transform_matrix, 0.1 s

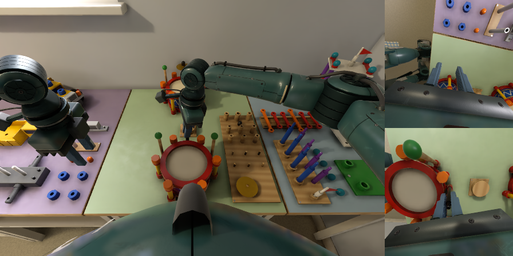R 477 19 118, -4 13 -99, 97 25 0, 11. L 345 269 189, 0 0 -100, 100 -2 0, 36. Base. Head 0 48. Camera 108 0 547, 67 0 -74, 0 -100 0
right matrix: -0.246 0.968 -0.037 0.477 0.960 0.249 0.132 0.019 0.137 -0.003 -0.991 0.118; gripper: 0.011
left matrix: 0.018 1.000 0.002 0.345 1.000 -0.018 -0.001 0.269 -0.001 0.002 -1.000 0.189; gripper: 0.036
base: 0.000 0.000 0.000
head: 0.000 0.838

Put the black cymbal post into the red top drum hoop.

right matrix: -0.247 0.968 -0.037 0.477 0.959 0.249 0.132 0.019 0.137 -0.003 -0.991 0.118; gripper: 0.051
